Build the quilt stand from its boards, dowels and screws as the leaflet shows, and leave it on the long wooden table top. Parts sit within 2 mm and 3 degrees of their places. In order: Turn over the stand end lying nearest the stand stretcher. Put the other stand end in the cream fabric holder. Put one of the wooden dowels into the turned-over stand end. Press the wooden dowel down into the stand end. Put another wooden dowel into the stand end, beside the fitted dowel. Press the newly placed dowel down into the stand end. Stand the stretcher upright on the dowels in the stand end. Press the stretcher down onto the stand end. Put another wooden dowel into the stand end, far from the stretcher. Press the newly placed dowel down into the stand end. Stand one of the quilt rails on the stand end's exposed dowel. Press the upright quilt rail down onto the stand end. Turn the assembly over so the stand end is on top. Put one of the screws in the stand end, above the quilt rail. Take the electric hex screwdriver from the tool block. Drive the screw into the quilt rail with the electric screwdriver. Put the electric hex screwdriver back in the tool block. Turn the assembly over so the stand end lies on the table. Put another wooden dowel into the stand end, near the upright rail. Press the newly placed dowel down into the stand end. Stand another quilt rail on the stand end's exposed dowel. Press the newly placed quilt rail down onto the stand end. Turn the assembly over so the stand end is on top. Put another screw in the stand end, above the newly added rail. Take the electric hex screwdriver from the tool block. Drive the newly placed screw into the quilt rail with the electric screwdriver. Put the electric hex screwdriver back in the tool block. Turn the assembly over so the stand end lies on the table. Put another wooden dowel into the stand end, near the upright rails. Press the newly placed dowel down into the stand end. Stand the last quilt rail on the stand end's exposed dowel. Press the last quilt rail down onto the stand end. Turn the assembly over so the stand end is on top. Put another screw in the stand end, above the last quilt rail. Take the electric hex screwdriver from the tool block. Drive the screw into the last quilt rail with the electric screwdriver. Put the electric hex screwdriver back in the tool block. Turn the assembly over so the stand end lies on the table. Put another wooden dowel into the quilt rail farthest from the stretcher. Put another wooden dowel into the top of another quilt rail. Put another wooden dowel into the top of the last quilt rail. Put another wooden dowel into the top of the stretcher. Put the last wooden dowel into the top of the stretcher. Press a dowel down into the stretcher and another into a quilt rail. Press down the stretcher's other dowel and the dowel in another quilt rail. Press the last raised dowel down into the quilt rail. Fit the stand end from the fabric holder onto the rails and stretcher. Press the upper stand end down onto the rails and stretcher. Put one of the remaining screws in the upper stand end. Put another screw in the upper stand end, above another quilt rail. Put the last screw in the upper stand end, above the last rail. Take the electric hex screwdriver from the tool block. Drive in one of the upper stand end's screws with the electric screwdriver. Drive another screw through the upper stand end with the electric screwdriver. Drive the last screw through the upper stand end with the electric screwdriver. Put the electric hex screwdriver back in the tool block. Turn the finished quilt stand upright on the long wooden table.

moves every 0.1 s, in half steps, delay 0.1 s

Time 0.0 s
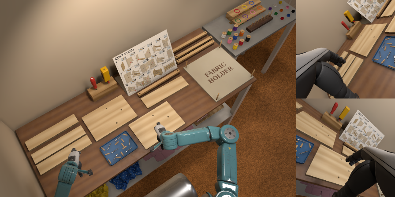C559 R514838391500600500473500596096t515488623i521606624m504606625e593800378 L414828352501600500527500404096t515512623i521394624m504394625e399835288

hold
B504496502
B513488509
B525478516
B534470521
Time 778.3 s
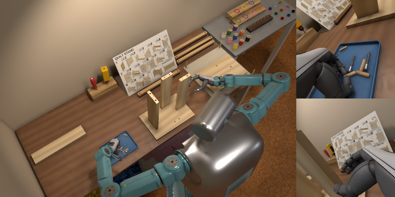C559 R566846477421527444442499581038t515520624i521573625m504573626e682813464 L453894395517598498491499400000t518465606i519444607m507456574e461815311

L500502500
Li500502499m500500497
Lt500497499i500503499m500500497
L500502500500502500500m500500497
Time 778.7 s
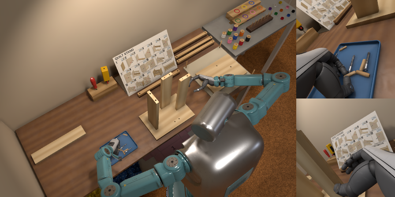C559 R566846477421527444442499581038t515520624i521573625m504573626e682813464 L453894395517599498491499400000t518464605i519445607m507456571e461815311

Lm500500497
Lm500500497
Lm500500497
hold
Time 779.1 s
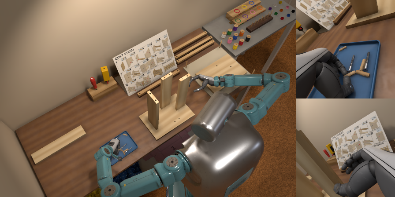C559 R566846477421527444442499581038t515520624i521573625m504573626e682813464 L453894395517599498490500400000t518464605i519446607m507456566e461815312

hold
L500500500
L500494500t501495498i501505498
L500488500t501491496i502509496
L500482500t501489495i502510495m500499499
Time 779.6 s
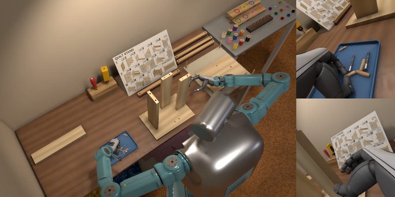C559 R565846477421527444442499581038t515520624i521573625m504573626e682813464 L453893395517598498490499400000t518463605i519446607m507456565e461815311

L500478500t500493497i501507496m500499498
L500476500t500496498i499504497
L500476502
L500476502m500500499
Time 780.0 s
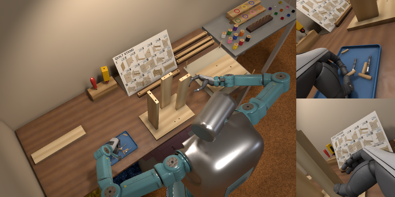C559 R565846477421527444442499581038t515520624i521573625m504573626e682813464 L453889395517599498490499400000t518463606i519446608m507455564e462813310

L500484500
hold
hold
hold
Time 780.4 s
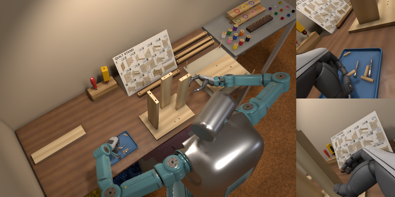C559 R566846477421527444442499581038t515520624i521573625m504573626e682813464 L453886395517599498490499400000t518463606i519446608m507455563e462813309

R515508493504502500500 L504478502
R533518485508502499500 L508454505502502502500
R556526475512502497500 L510428505504504504500
R569534466516502497500 L512410505504506504500
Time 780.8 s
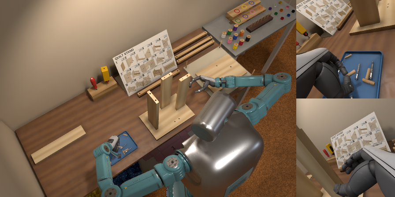C559 R570849475421529446443496582038t515520624i521573625m504573626e686811460 L454880395516599499489500401000t518463606i519446608m507455563e463811307

R580540461518502496500 L515394507504506502500
R586544459520502496500 L517388510504506502500i501506497
R588546457521500494500e531468446 L517384510506506504500t500494497i501507496
R586546455521500494500e526468450 L515384509506506504500t500493497
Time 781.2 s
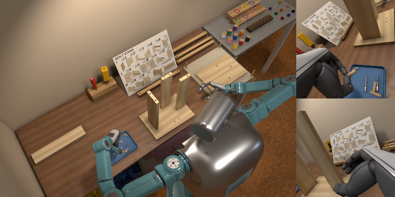C559 R589859467421540453444485582038t515520624i521573625m504573626e694803449 L457854397512599502484504401000t518463606i519446608m507455563e464808304

R586544455520502496500e520470456 L515384509504506502500t501492496i502509494
R588546457520502496500e515474461 L517384510504508502500t501491496i502510494
R588546457521500494500 L517384510504508504500t501490495i502511493
R586544457519500494500 L515384509506506504500
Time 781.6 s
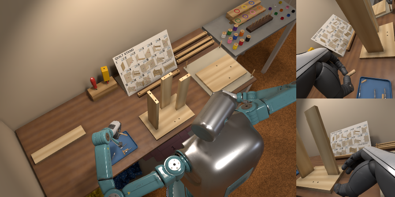C559 R606867459421547461445476580038t515520624i521573625m504573626e697797440 L460833399510599504480506402000t518463606i520446608m507455563e462805308

R575540462516500495500 L515386509506506503500
R561532471514500497500e498492502 L517386510504506502500e484472543
R542524479510500497500e495494512 L515384509504506504500i500509494
R527516486506500499500e495496514 L515382509506508504500t500492496i500508494
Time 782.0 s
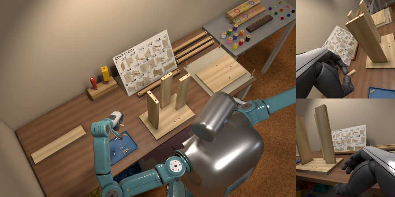C559 R620875452423554467445468578038t515520624i521573625m504573626e697795439 L463809401507599507476509403000t518463606i521446608m507455563e459800316

R513508493502500498500e497500506 L517384510506508504500t500496498i499505496
L521392512506508504500
L542420524511516511500i499505497
R500500500 L567452534519526518500i501505497
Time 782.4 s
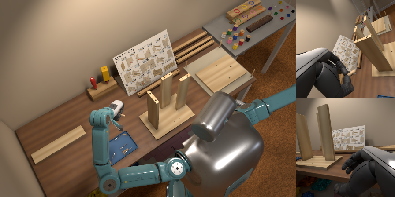C559 R623877451423555468445467577038t515520624i521573625m504573626e697795440 L467785403504599511469512406000t518463606i519446608m507455563e458791328

L587478544526536522500
L598494551530540525500
L602502555532542527500t500495498i501506496
L602504555532544527500t501494497i502507495
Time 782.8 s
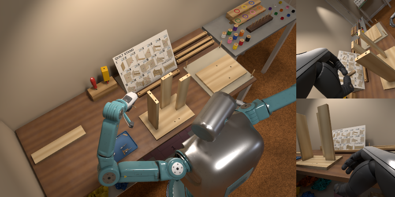C559 R623877451423555468445468577038t515520624i521573625m504573626e697795440 L488781415492594533440522423000t518463606i519446608m507455563e457789334

L602504553532544527500t501492497i502508495
L602504553532542527500t501491496i502509494
L602504553532542527500t501490495i501510493
L600504553532544527500i500511493
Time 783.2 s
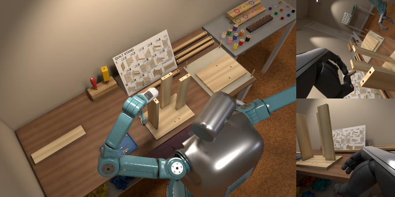C559 R623877451423555468445468577038t515520624i521573625m504573626e697795440 L507781425487583554418522447000t519463606i522446608m507455563e457788346

L600504555532544527500
L596508552530542525500
L584526545526536522500
L567548538523530518500
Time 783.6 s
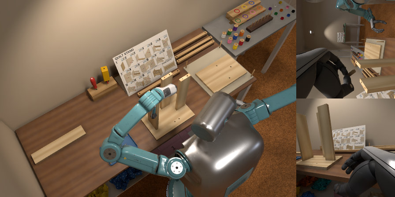C559 R623877451423555468445468577038t515520624i521573625m504573626e697795440 L528782437493567573403513479000t518463606i519446608m507455563e460788362

L544578524515520511500e496536520
L525602514509512507500t500494497i501508495
L517614508506508504500t500495498i501507496
L517618508506508504500t500496499i501505497
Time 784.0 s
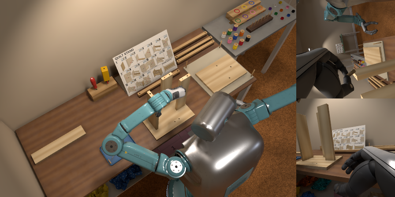C559 R623877451423555468445468577038t515520624i521573625m504573626e697795440 L536799442497559581400506492000t518463606i519446608m507455563e459798365

L517618510506508504500
L515618509504508504500t500496498
L515616507504508504500e504570502
L517616508506508504500e506570501
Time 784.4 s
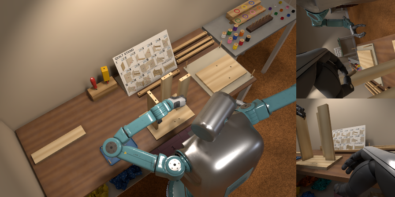C559 R623877451423555468445468577038t515520624i521573625m504573626e697795440 L540824444500556583400503498000t518463606i519446608m507455563e459813366

L517616510506506504500e510574499
L517618510505506506500e514578497
L515618509505508506500i501506496e518576496
L515618507506508504500i500505497e521572494
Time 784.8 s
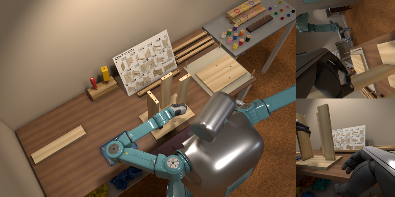C559 R623877451423555468445468577038t515520624i521573625m504573626e697795440 L544848446502553585400499503000t518463606i519446608m507455563e462829365

L515616509504506504500e523568494
L515612507504506504500e525560494
L514598505504506504500i501506496e523548494
L508580503i501505497e519536494
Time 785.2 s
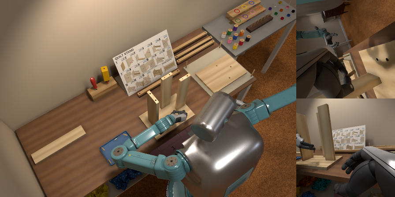C559 R623877451423555468445468577038t515520624i521573625m504573626e697795440 L547874448505550587400496508000t518463606i519446608m507455563e466842364

L504556502502502502500e512524497
L500536500e506516497
L500518500
hold
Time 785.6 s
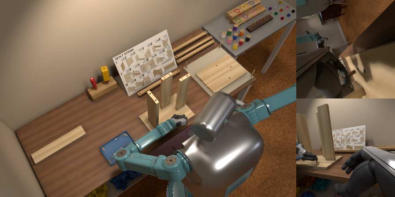C559 R623877451423555468445468577038t515520624i521573625m504573626e697795440 L548883449506549587401495509000t518463606i519446608m507455563e468846363

hold
hold
hold
R500508502494500501500
R502516502486500505500
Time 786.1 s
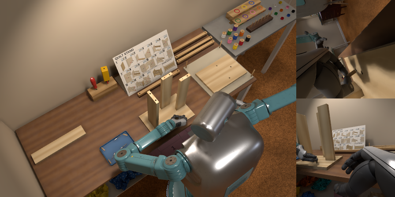C559 R623877451423555468445468577038t515520624i521573625m504573626e697795440 L548883449506549587401495509000t518463606i519446608m507455563e468846363

R502526504475500506500
R501532506467500507500
R501536506463500509500
R503538506463502511500
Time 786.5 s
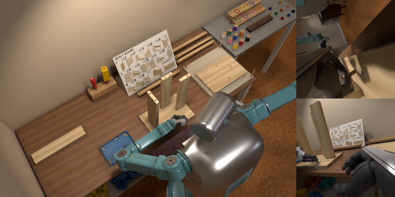C559 R623883452420542457446483583038t515520624i521573625m504573626e694802447 L548883449506549587401495509000t518463606i519446608m507455563e468846363

R504536504467502509500
R502530504471500506500
R500520502480500504500
R500512502488500503500
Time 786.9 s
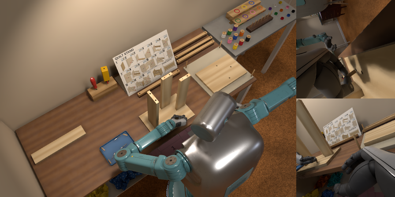C559 R624888452418529450447497585038t515520624i521573625m504573626e691810453 L548883449506549587401495509000t518463606i519446608m507455563e468846363

R500506500494500501500
hold
R500500500
hold
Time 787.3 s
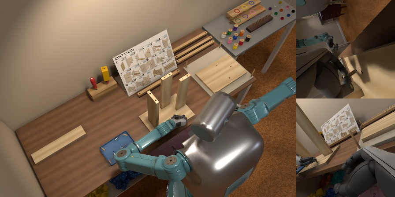C559 R624889452418526449447500585038t515520624i521573625m504573626e691812454 L548883449506549587401495509000t518463606i519446608m507455563e468846363

hold
hold
L500500500500500498500
L500500498502500496500
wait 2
L500504500
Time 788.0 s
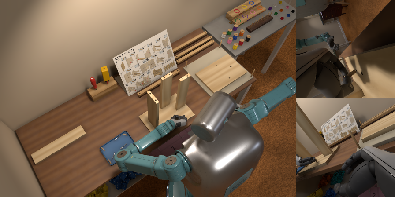C559 R624889452418526449447500585038t515520624i521573625m504573626e691811454 L548883448506548588400496509000t518463606i519446608m507455563e468846362

L500510500
L500508498
L501502494
L501500494
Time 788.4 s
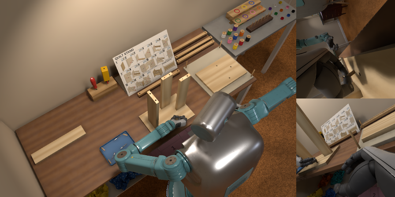C559 R624889452418526449447500585038t515520624i521573625m504573626e691811454 L548884448506548588400497509000t518463606i519446608m507455563e469847362

L501500494
L500502496
L500504498
hold
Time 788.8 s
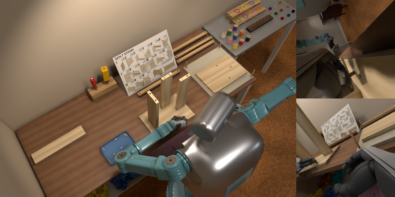C559 R624889452418526449447500585038t515520624i521573625m504573626e691811454 L548884447506548588400496509000t518463606i519446608m507455563e469847361

Li501506496
hold
hold
L500504500
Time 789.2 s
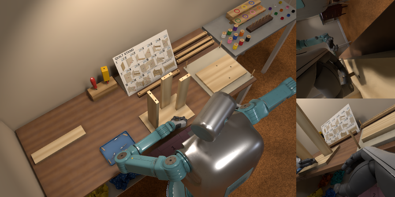C559 R624889452418526449447500585038t515520624i521573625m504573626e691811454 L548884447506548588400497509000t518463606i519446608m507455563e469847361

L500508500
L498510500t500495498
L498508502t501493497i502507495
Lt502492497i502508495
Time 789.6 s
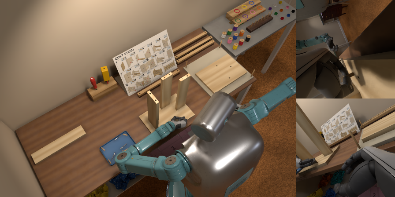C559 R624889452418526449447500585038t515520624i521573625m504573626e691811454 L548885447507548588400497509000t517464606i519446607m507455563e469848361

Lt502491496i502509494
Lt502490495i501511493
L500500500500500500500
Lt502489495
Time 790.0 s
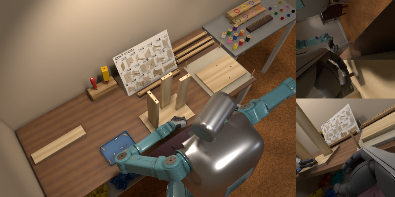C559 R624889452418526449447500585038t515520624i521573625m504573626e691811454 L548885447507548588400497509000t517464606i520446608m507455563e469848360

hold
hold
L500500500
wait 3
Lt502492496i502508495
L500504502t500498499i500502499
L500506502498500500500t500501500i500499500
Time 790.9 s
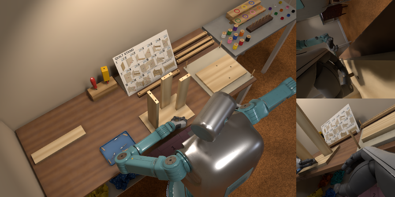C559 R624889452418526449447500585038t515520624i521573625m504573626e691811454 L548885447507547588400497509000t518464606i521446608m507455563e469848360

Lt499502500i498499500
Lt500503500i499497500
L500502502t500503500i499497500
Lt500505500i499493500m500501502
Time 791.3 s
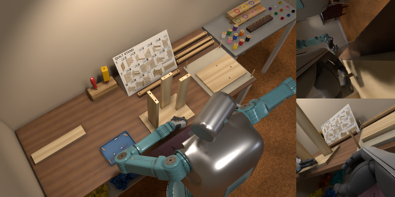C559 R624889452418526449447500585038t515520624i521573625m504573626e691811454 L548886447507548587400497509001t517466606i519444608m507455563e469848361

Lt500503500m500501506
Lt501501500m500502507
Li500499500m500501507
Lm499500506
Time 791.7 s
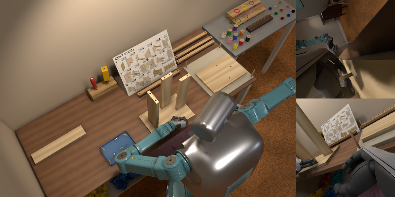C559 R624889452418526449447500585038t515520624i521573625m504573626e691811454 L548886447507548587400497509006t517469606i518438608m507457570e469848361

hold
hold
hold
L500498498
L499494490
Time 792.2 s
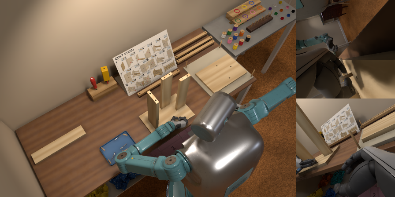C559 R624889452418526449447500585038t515520624i521573625m504573626e691811454 L548886447507548587400497509006t518468606i518438608m506457574e469848361

L498490482
L498484472
L499482470
L500488482
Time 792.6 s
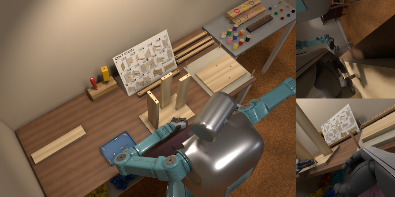C559 R624889452418526449447500585038t515520624i521573625m504573626e691811454 L548883443507548587400497509006t518468606i518438608m506457574e468848356

L499496494
hold
hold
hold
B497504500
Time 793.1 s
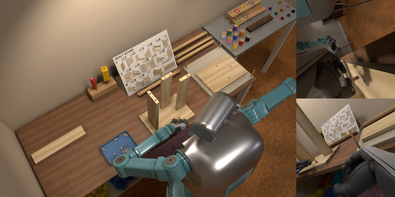C559 R624889452418526449447500585038t515520624i521573625m504573626e691811454 L547882441507548587400497509006t518468606i518438608m506457574e467847355

B490515500
B481527499
B476534499
B477533499
